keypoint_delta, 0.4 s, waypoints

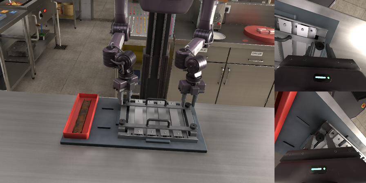R -14 672 1011, 0 100 0, 72 0 69, 39. L 286 671 1007, 0 100 0, 99 0 16, 39. Base. Camera 739, 3 52 85, 100 -7 0

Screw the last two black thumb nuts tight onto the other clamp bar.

R500500500526500531477500468 L500500500461499487537499510 B500500500
